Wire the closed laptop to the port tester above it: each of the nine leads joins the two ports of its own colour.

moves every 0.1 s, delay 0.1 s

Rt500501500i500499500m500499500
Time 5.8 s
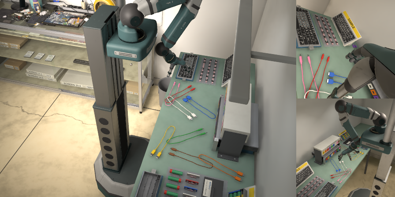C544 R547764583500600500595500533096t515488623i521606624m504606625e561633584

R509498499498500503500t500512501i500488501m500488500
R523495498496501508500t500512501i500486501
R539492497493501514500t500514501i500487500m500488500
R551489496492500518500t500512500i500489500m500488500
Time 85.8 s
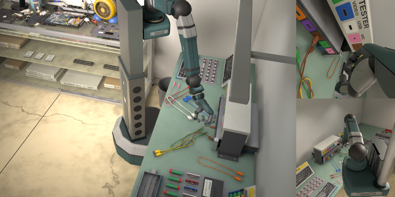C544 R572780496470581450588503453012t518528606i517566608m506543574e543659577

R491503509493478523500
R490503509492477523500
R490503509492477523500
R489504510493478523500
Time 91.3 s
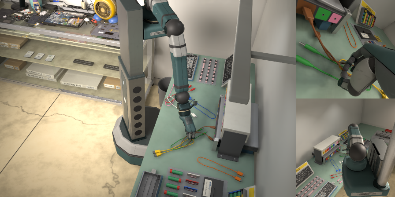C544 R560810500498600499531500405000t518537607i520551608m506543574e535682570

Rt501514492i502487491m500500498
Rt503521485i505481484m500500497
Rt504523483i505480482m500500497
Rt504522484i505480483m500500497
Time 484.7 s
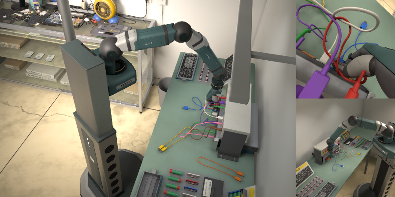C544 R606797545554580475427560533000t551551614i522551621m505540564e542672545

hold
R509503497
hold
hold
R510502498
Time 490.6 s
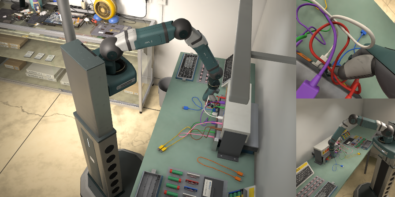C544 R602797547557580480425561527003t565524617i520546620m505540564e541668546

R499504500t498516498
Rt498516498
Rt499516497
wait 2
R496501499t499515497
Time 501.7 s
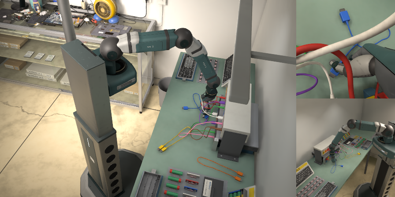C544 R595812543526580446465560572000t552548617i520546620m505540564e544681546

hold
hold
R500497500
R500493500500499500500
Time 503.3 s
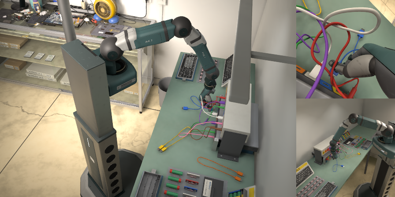C544 R598798548556580478426560529000t552547617i521546620m505540564e541667547

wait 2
R501499499
R503499499
R507500498
R509500497
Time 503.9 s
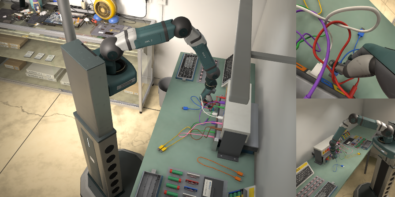C544 R599798547556580478426560530000t552547617i521546620m505540564e541667547

R508500497
R505500498
R504500499
R504500499
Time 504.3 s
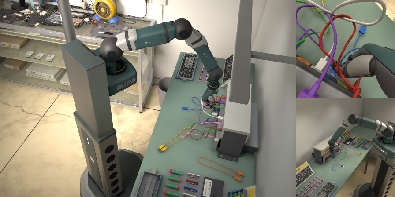C544 R601798546556580478426560530000t552547617i521546620m505540564e542669546

R506499499
R507499499
R507500498
R508500498
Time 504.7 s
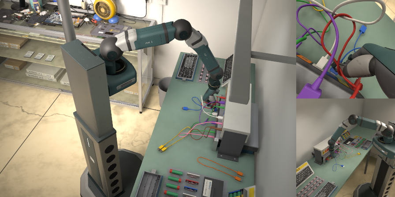C544 R602798546555580477426560530000t552549616i521548621m505540564e542670546

R510500497t485503502
R511501497500500499500t485500504
R512501497t485498504i500497499
R513502496t485496505
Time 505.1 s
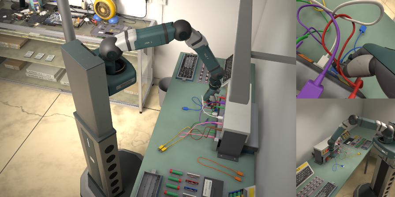C544 R603798546555580477426560530000t552551615i521550621m505540564e542671546

R513502495t487495505
Rt487494505
hold
hold
hold
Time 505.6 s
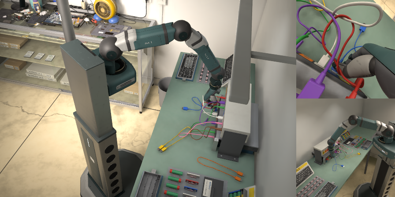C544 R604798546555580476426560531000t551551614i521551622m505540564e542671546

R513501497
R514500498
R514500496
R514501495
R506504497500499500500
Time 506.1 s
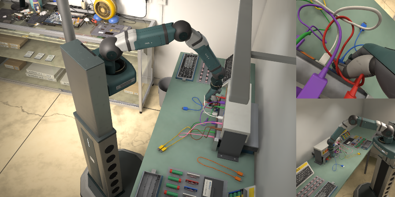C544 R606798545555580477426560531000t542549617i521549621m505540564e542672545

R507503497t496499502
R507503498t495500501
R508501499t495501500
Rt494503500
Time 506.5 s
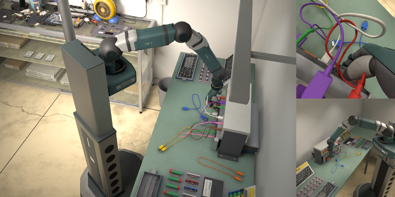C544 R606798545555580477426560531000t537549619i521549621m505540564e542672545

Rt495502500i500498500
Ri500497499
hold
hold
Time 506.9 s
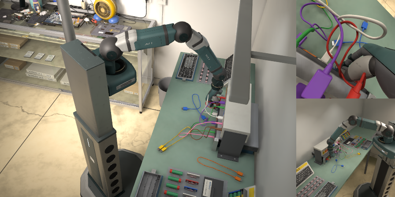C544 R606798545556580477426560530000t533551618i522550622m505540564e542672545

R501501500500500500500
Ri500498500
Ri500499500
hold
hold
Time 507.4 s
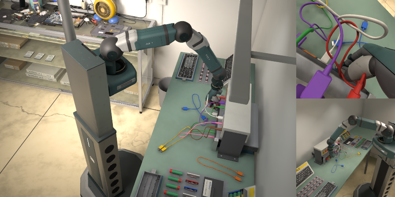C544 R606798545556580477426560531000t533551619i522550622m505540564e542672545

R495501502
R488502504
R481504507500502501500
R478505509500507501500
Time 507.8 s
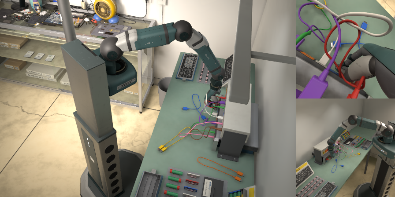C544 R602799547555580476427560531000t533550619i522550622m505540564e542669546

R484505507500518500500
R493506504500528500500
R499506503500531500500
R502505503500531500500
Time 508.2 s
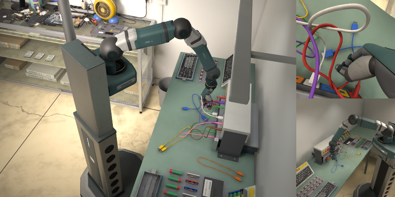C544 R597801548546580461439560551000t533550619i522550622m505540564e542671548

R502505502500532500500
R502506501500532500500
R502506501500532500500
R502505501500532500500
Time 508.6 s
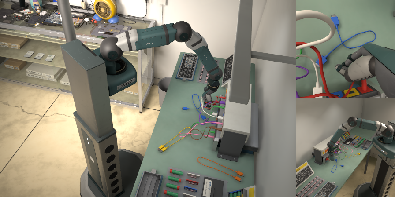C544 R597803548523580445469560573000t533550619i522550622m505540564e543676549

R503505500500531500500
R503505500500531500500
R504504500500527500500
R504503500500521500500
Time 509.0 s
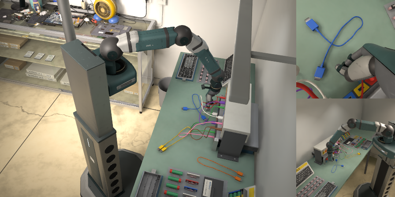C544 R596805548496580440504560580000t533550619i522550622m505540564e543680548

R504502500500512500500
hold
hold
R505500498m501501501
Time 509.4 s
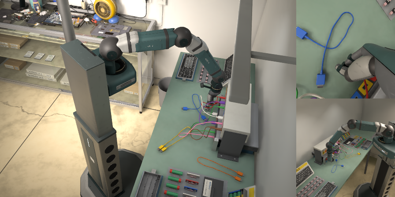C544 R596806549489580441515560578000t533550619i522550622m505540563e543680548

R504500498
R499500500500499501500m501501502
R493500501500494501500
R488500500500483501500
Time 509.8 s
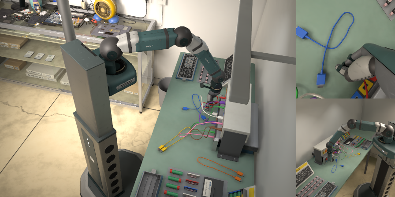C544 R595806549490580441513560579000t533550619i522550622m506541565e543679548

R486500499500472501500m500500499
R487500498500467500500m499499499
R488500497500467500500
R491500496500472500500
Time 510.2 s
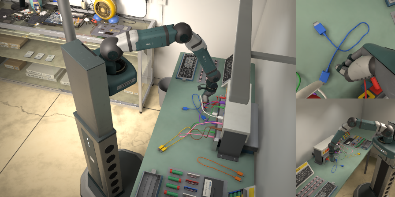C544 R590806548515580442481560577000t533550619i522550622m506540564e542673549

R493500497500478501500
R496500498500488501500
R499500500500496500500
R500500500
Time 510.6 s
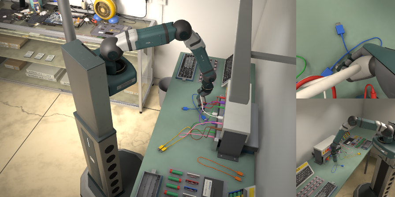C544 R589806547529580447461560570000t533550619i522550622m505540564e542672549

hold
Rt499497503i499496498
Rt508496501
Rt508497500
Rt508499499
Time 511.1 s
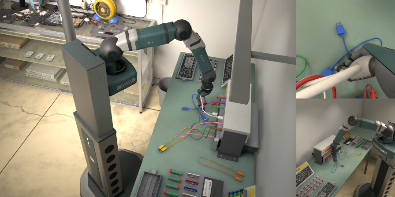C544 R589806547529580448461560570000t539547620i521546620m505540564e542672549

Rt507500499
Rt507500499
Rt507500498
Rt507500498
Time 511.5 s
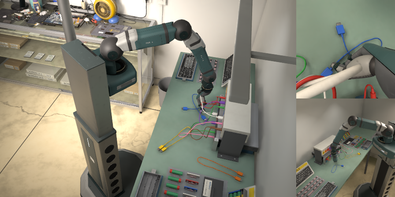C544 R589806547529580447461560570000t548547618i521546620m505540564e542672549

Rt507501497
Rt507501497
Rt506501497
hold
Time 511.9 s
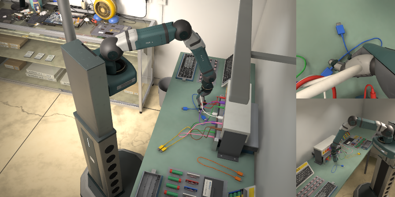C544 R589806547529580447461560570000t556548615i521546620m505540564e542672549

hold
R505503489500503500500
R510507480500506500500
R509511483
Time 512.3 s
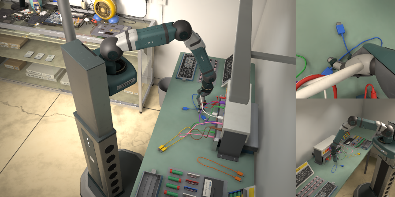C544 R591807543527580446464560571000t559548614i521546620m505540564e543674546

R503513493500502500500
R500512499
R500509500
R500505500
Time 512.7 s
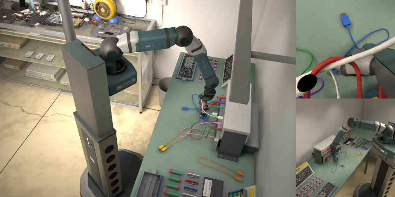C544 R591812541526580446465560572000t559548614i521546620m505540564e544679545

R500502500t500501500
hold
hold
Rt500499500
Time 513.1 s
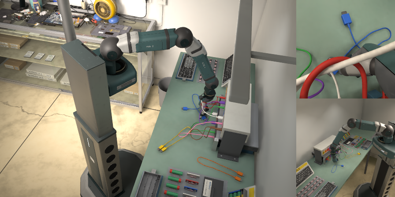C544 R592813541526580446465560572000t559549614i521546620m505540564e544679545

hold
Rt486506502
hold
Rt487506502
Rt487506501i500499499
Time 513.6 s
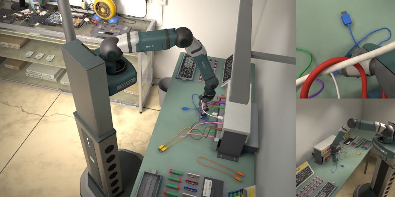C544 R591812541526580446465560572000t553549615i521546620m505540564e544679545

Rt487505502i500498499
Rt487504502i500497498
Rt487503503i499496498
Rt488501503i499495498
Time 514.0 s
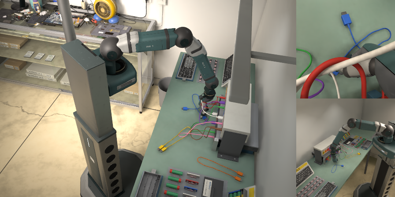C544 R591812541526580446465560572000t552549616i520545619m505540564e544679545

hold
hold
R501497500
R500493501500498500500
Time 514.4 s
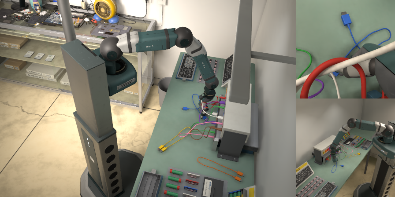C544 R591812541526580446465560572000t551548617i519543619m505540564e543679545

R498489504500490500500
R495487508500480499500
R494488511500474499500
R495489511500470500500
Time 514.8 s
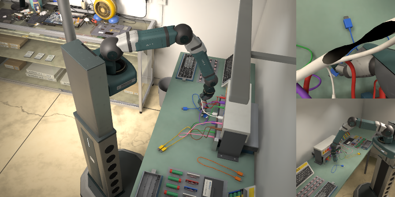C544 R591808544537580452452560564000t551548617i519543619m505540564e542672547

R499488509500469501500
R505487506500470500500
R512486502500476500500
R516487499500482500500
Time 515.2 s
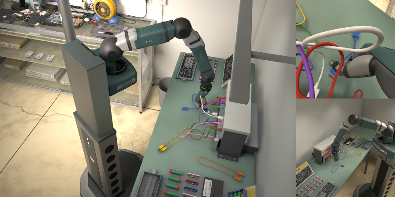C544 R593802548555580474428560534000t551548617i519543619m505540564e541667548

R516489497500490500500
R513492497
R507496498
R502499499500501500500
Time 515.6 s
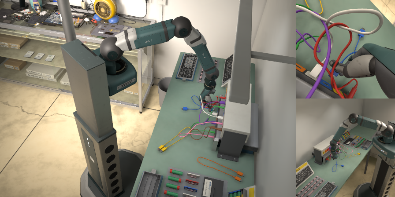C544 R598798547557580479425560528000t551548617i519543619m505540564e541667547

hold
hold
R502500498500497500500
R504500497500495500500
